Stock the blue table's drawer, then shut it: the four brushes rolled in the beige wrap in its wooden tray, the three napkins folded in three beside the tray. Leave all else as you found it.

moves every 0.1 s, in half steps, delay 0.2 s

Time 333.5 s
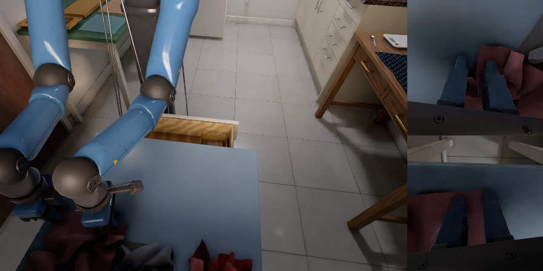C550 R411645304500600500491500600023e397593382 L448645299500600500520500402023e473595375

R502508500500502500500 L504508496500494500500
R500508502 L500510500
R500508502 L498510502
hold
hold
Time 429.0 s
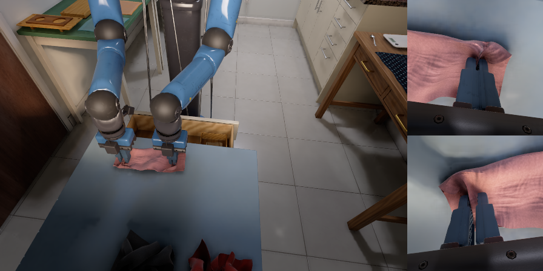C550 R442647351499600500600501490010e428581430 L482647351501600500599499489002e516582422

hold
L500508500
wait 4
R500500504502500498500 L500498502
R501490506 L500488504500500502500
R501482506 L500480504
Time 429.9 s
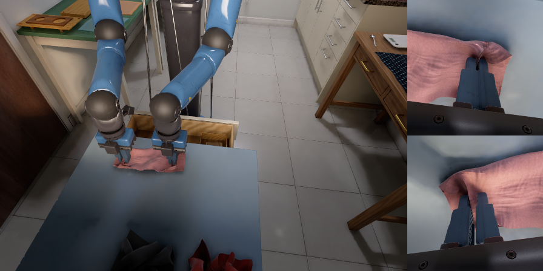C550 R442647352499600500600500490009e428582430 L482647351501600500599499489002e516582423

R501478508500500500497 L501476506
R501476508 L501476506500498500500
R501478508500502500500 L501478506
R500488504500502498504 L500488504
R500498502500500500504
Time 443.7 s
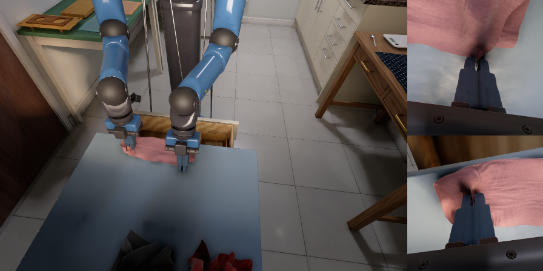C550 R445646365500600500599500489003e427586443 L490646342497595469599500490004e522586434

L500504498
hold
L500504500
L502504504500500500504
L505506510
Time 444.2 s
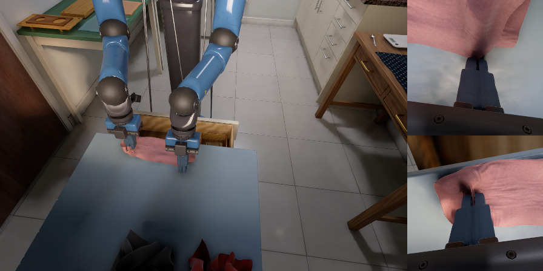C550 R445646365500600500599500489003e427586443 L490646342497595469599500490001e522586433

L507506511
L509506513
L509508513
L509508513
L509510513
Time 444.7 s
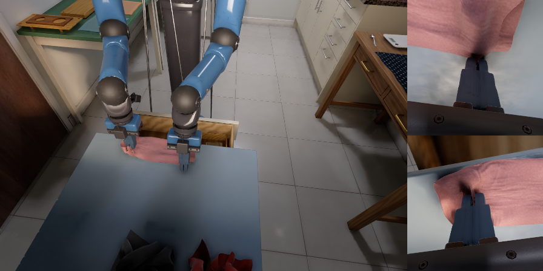C550 R445646365500600500599500489003e427586443 L491646344496595469599501489001e523587436

L509510513
L512510515
L512510515
hold
L505510506
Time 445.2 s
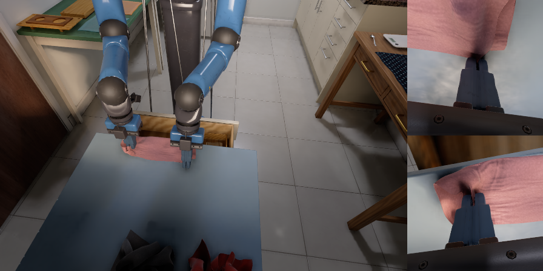C550 R445646365500600500599500489003e427586443 L493646347496595469599501489001e525587439

hold
hold
L505498508
L505486511
L503478510500500498500
R500500500 L499476510502500498540
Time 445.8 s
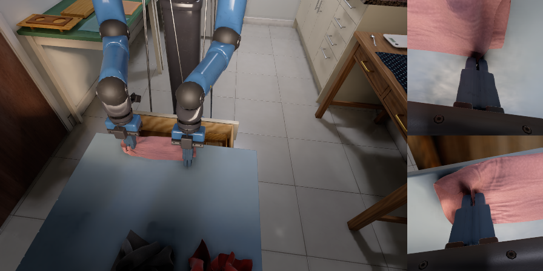C550 R445646365500600500599500489003e427586443 L494645348496595469599500490001e525587440

L494482515510500499540
L490488521518500498540
L487492524520500498540
L485494526520500498540
L483494526520500498529
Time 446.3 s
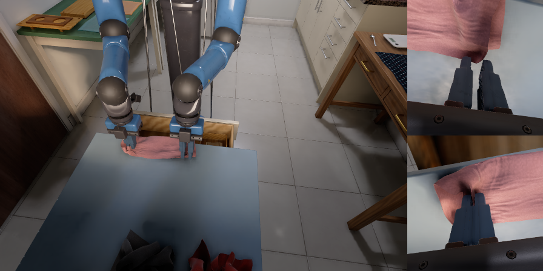C550 R445646365500600500599500489003e427586443 L492641353498598480599500489027e524587438

L483494526522500498500
L485494526522500498500
L485494524520500498500
L492496515
L498498504504500500500
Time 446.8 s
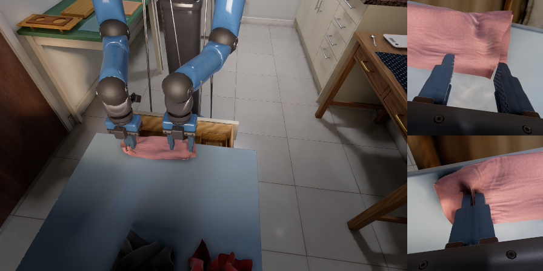C550 R445646365500600500599500489003e427586443 L488639360500600499599499489056e521586433

hold
hold
hold
hold
L499510506
L497520510
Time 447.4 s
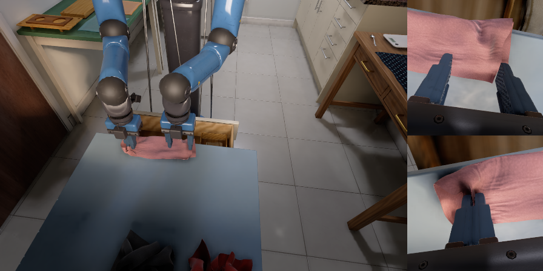C550 R445646365500600500599500489003e427586443 L487639360501600501599499489056e521586432

L495524513
L495522513498500500500
L497522510
L497522510
hold
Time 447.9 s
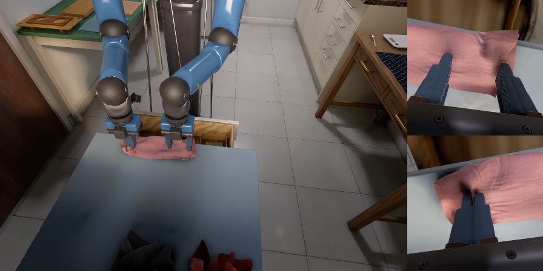C550 R445646365500600500599500489003e427586443 L486646363501600500599499489056e521586435

L500504502
L500500500
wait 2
L500502500
L500504500
L500506500
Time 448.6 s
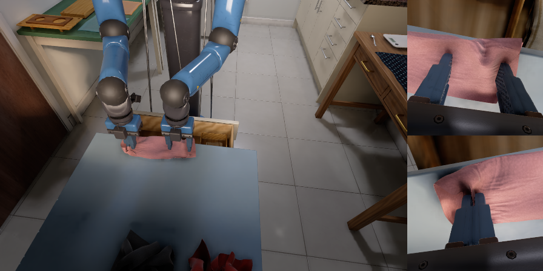C550 R445646365500600500599500489003e427586443 L486647364501600500599499489056e522586436

L500508500
hold
L500508500500500502494
hold
hold
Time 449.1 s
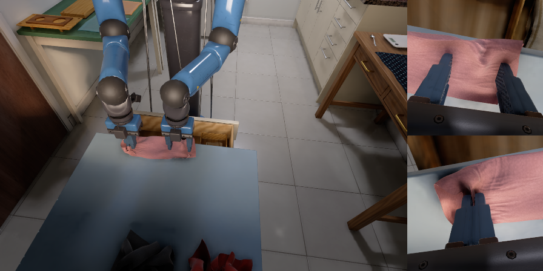C550 R445646365500600499599500489003e427586443 L486647364500600500599500489056e522586436

hold
L500506502500500500494
hold
L496506502500500502496
L496508502
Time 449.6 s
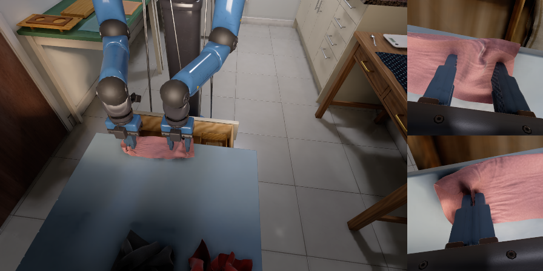C550 R445646365500600500599500489003e427586443 L486647364501600499599499489045e522586436

L496508502502500500494
L494508503
L494508503500500500495
L494508503
L494508503500500502494
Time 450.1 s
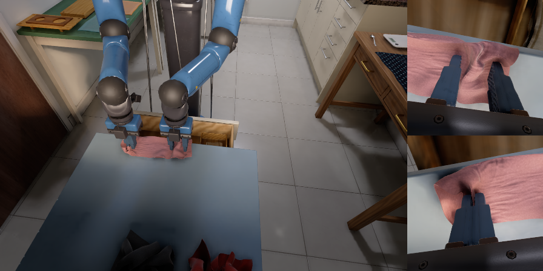C550 R445646365500600500599500489003e427586443 L485647364501600499599499490031e521586435

L494508503
L494508503502500500495
L492508503
L494508503500500500494
L494508503
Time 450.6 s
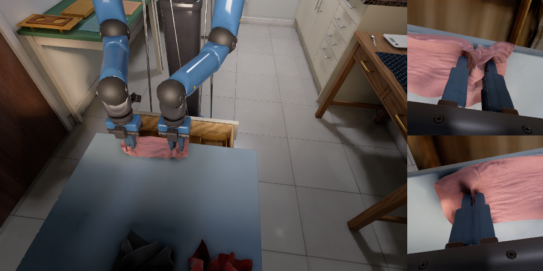C550 R445646365500600500599500489003e427586443 L483647364501600500599499490016e521586435

L494508503500500502495
L494508503
L496508502502500500496
L494508503
L494508503
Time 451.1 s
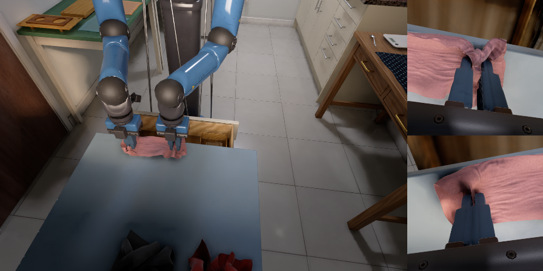C550 R445646365500600500599500489003e427586443 L482647364500600499599500490011e520586435

L494508503
L494508503500500500497
L494508503500500500497
L494508503502500502497
hold
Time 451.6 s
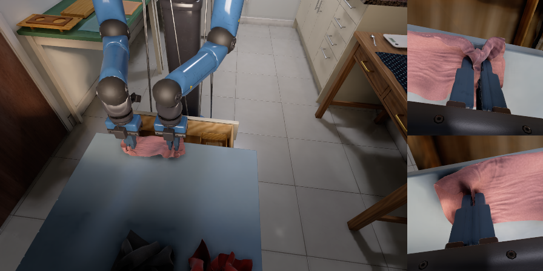C550 R445646365500600500599500489003e427586443 L481647365501600499599499490010e520586434

L498508502500500500497
L498508502500500500500
hold
hold
R498488500 L498494502
R498476504 L498482504
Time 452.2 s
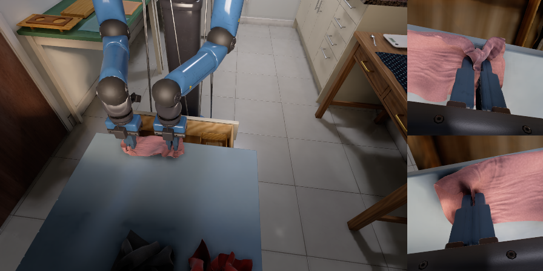C550 R445646365500600500599500489003e427586443 L481647365500600499599500490010e520586434

R499474506502500500500 L499474506502500500497
R499476510 L501472508
R501476512 L501476510
R502480516 L500480514500500502497
R500484520 L500482518
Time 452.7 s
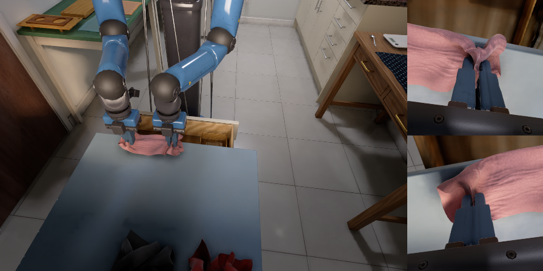C550 R445640367500600500599500489003e427586444 L480641366500600500599500490008e520586435

R500486520 L500484520500500500500
R500486522 L500486520
R500486520 L500486518
R501490512 L501492512
hold
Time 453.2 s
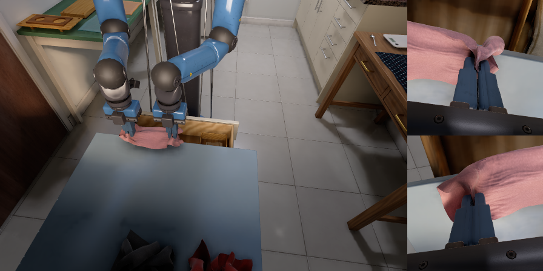C550 R445636372500600500599500489003e426587449 L481637371500600500599500490006e522587439

L500500500
hold
hold
hold
R504500518 L506498515
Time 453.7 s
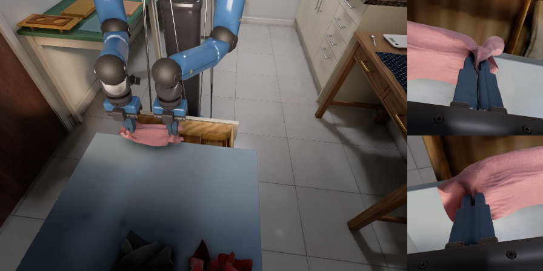C550 R445635373500600501599500489003e426587449 L481636372500600501599500490006e522587439

R510500533 L511496531
R514500539 L514496539
R514500539 L514496537
R512502537 L512500535
R512504533 L512504533
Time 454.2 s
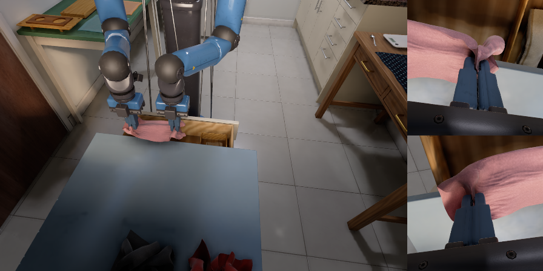C550 R448635379500600500599500489003e424588456 L483636378500600500599500490006e526588446

R511512527 L511510527
R512520521 L510518521
R510524519 L510524517
R510524517 L510526517
R508526515498500498500 L508526515
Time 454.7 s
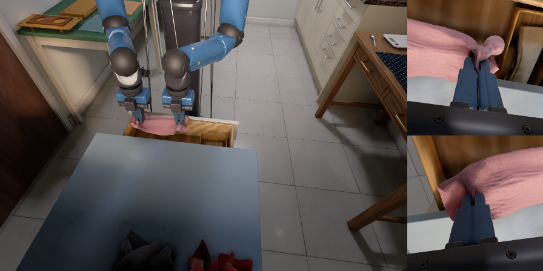C550 R451639387500600500599500489003e423588462 L486638386500600500599500490006e530588452

R507526511 L507526513
R505528510 L505526508498500500500
R503528506 L502528504
R502528502 L502530502
R502530500 L502530500
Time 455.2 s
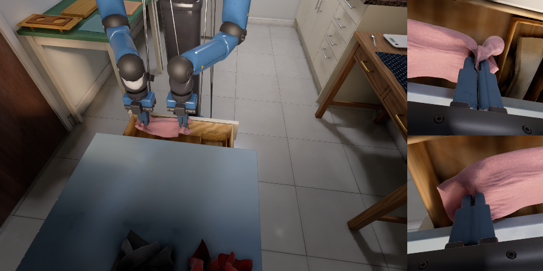C550 R453646391501600500599499489003e422588465 L488646389500600500599500490006e532588456

R502530498 L502530500
R500530500 L502530500
R500528500 L500530500
R500528500 L500528500
R502528500 L500528500
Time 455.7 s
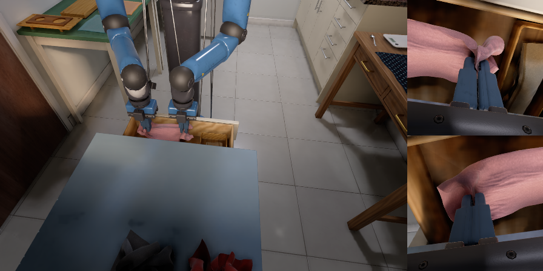C550 R453655391501600500599499489003e422588464 L488655389500600500599500490006e532588455

R502528500 L500528500
R500528500 L500528500
R498528500 L500528500
R498528502 L498526502
R496526502 L496526502
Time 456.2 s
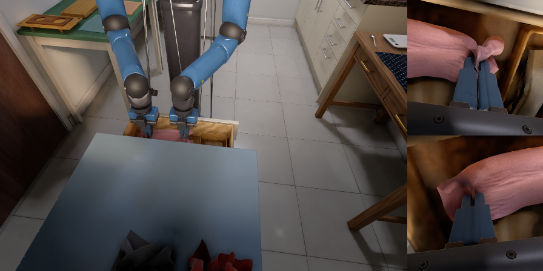C550 R453664390501600500599499489003e422588463 L488664389500600500599500490006e531588454

R492526505 L492526505
R489526507 L489524507
R485524512 L485524510
R481522512 L483524512
R479522514 L481522514
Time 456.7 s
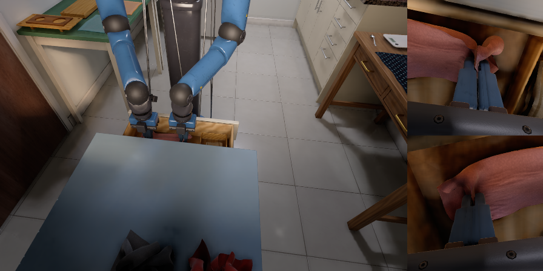C550 R451670392501600500599499489003e422588463 L486670390500600500599500490006e530588453

R481520514 L481520514
R489514509 L489512509
L496504502
hold
L500500500
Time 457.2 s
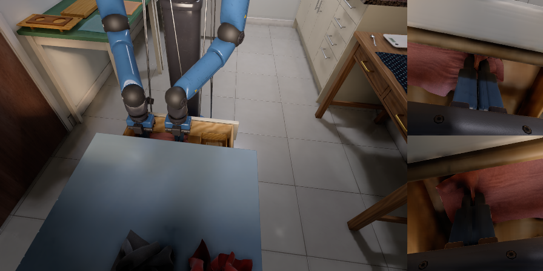C550 R447675395501600500599499489003e421588465 L482675393500600500599500490006e530588452

hold
L500502500
R500502500 L500504500
R500504500500500502500 L500506500
R500506500 L500506500
R500506500 L500506500
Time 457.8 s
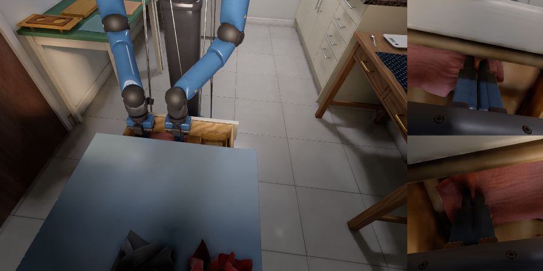C550 R447676395500600500599500489003e421588465 L482676393500600500599500490006e529588451

R500506500 L498508500
R500506500 L498510500
R500508500 L500510502
R500500500 L502498500
hold
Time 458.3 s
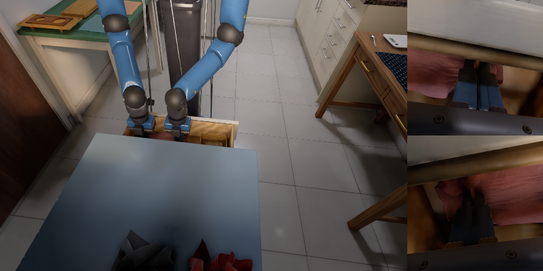C550 R447677395500600499599500489003e422588464 L482676393500600499599500490006e529588451

hold
R500500500
hold
hold
R500500500500500500510 L500502502502500498510
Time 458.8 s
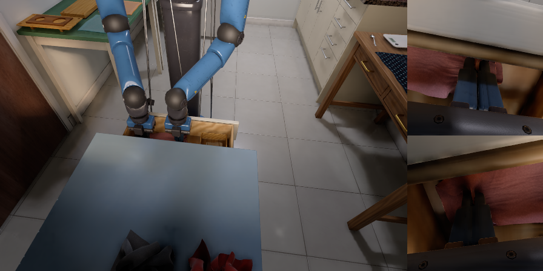C550 R447676395500600500599500489003e422588465 L482676393500600500599500490006e529588451

R500500500500500500507 L500502502502500498506
L500500500500500500500
hold
hold
R500500500500500500496 L500500500500500500497
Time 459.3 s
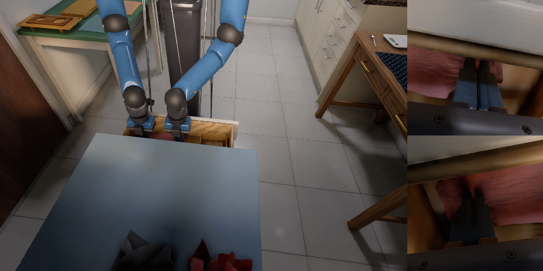C550 R447676395500600500599500489013e422588465 L482676393500600500599500490012e529588451

hold
hold
R500500500500500500505 L502502500500500500508
R498502500 L504502500
R496502500500500500509 L508502499500500500514
R494500501 L508502499
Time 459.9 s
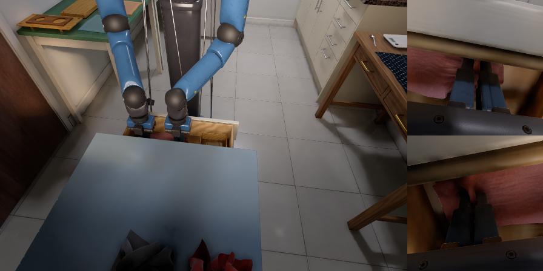C550 R447677395500600500599500489008e422588465 L483676393500600500599500490019e529588451

R494500501500500500513 L506502499500500500506
R494502501 L506502499
R496502500500500500505 L508504499500500500507
R496500500 L508504499
R494502501500500500504 L508504501500500500506
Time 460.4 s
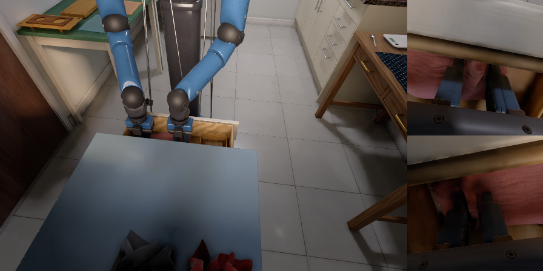C550 R446677395500600500599500489026e421588465 L485677393500600500599500490037e530588452

L508504501
R496502502500500500504 L510502501500500500507
R494502503 L510502499
R494502501502500500504 L508504499500500500507
R494502501 L508504499
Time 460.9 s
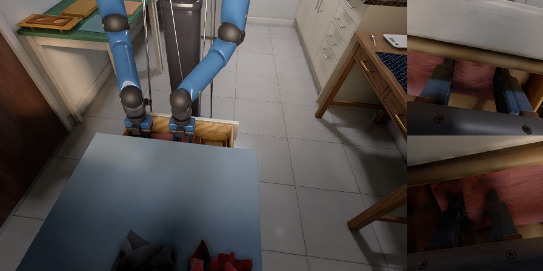C550 R444677395500600499599500489034e421588466 L487677393500600500599500490049e530588453

R494502501 L508502501
R496504500 L508502501
R496504500 L508502501
hold
L502504500
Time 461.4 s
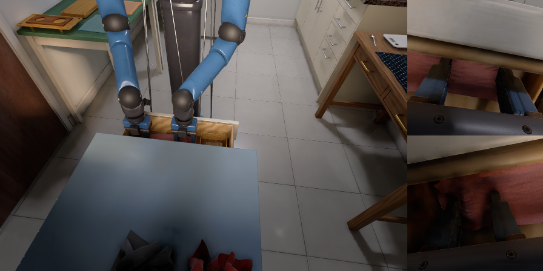C550 R443677395500600500599500489037e421588466 L489677393500600500599500490056e531588453

hold
hold
R500488502 L500488500
R500474502 L500474500
R502464498 L500464500
R504458500 L502458500502500500500
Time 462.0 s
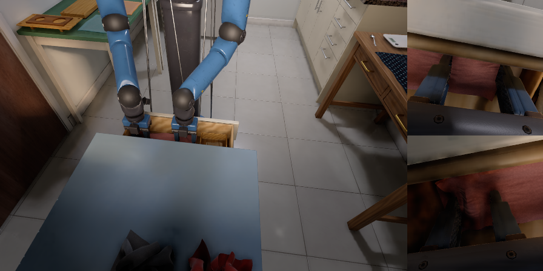C550 R443674395500600500599500489038e421588467 L489674393500600500599500490056e531588454

R504450502 L506452499
R502444504 L510446499
R502442502 L512440499
R500440502498500502500 L514438496498500500500
R496440500494500503500 L515440494494500501500
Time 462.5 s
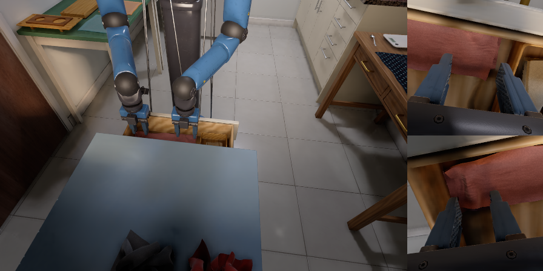C550 R444660395500600500599500489038e420588470 L491660392500600501599500490056e534588458

R492442499488500501500 L517442492488500501500
R488444497484500502500 L521444490486500500500
R486444500486500502500 L523444489484500500500
R488444497486500502500 L521444490484500502500
R490448497486500502500 L519448492486500502500
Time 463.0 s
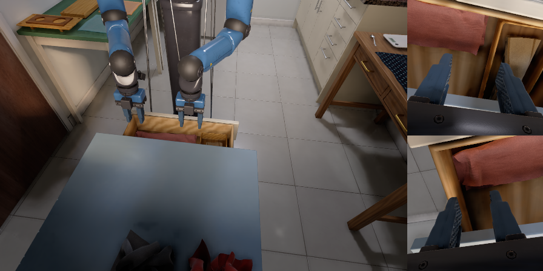C550 R441642395499599488599500489038e417587477 L496642390499599488599500489056e537587465

R494468499492500501500 L513468494
hold
hold
hold
hold
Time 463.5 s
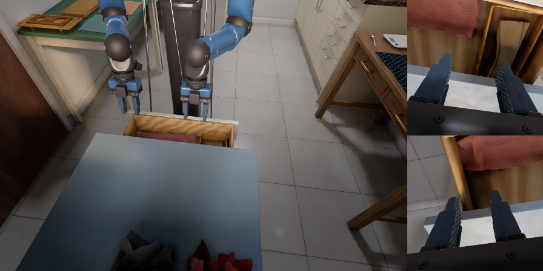C550 R440637395498599483599500489038e416586481 L499636389498599484599500489056e538586468

hold
R502488486494488505494 L500490486494512497494
R505478471491474509500 L501478472489526493500
R508474465491468509500 L500474466487530493500
R508476463491470509494 L500476464487530493500
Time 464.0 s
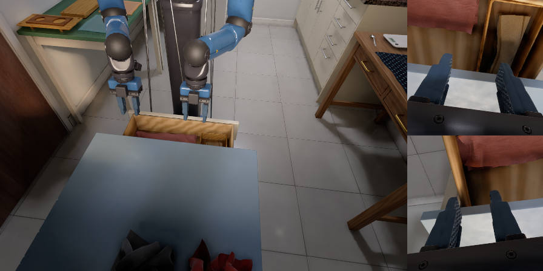C550 R440634392496598479600503499032e417587479 L499634386499598480598497480056e538586467

R508474463489470509500 L502474464487532491500
R508474465489470509494 L502474466489530491494
R506474467489470511500 L500474468489530493500
R508474465489468511494 L500474466487530493494
R510474463491468509500 L500474464487530493500
